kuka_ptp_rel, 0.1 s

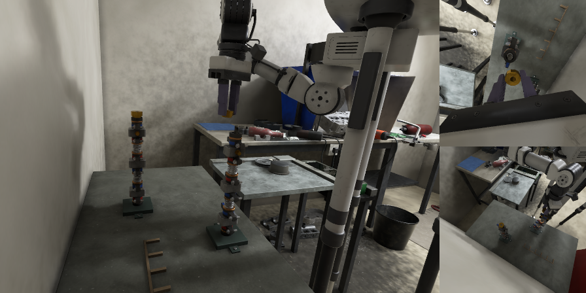R joints -1 110 -70 122 -63 95 -50, 379 340 1107, 0 0 -100, 2 100 0, 31. Torso joints 670. Base. Camera 34 835 1167, 57 -78 -25, -79 -60 8

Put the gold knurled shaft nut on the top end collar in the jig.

GRIP(0.0)
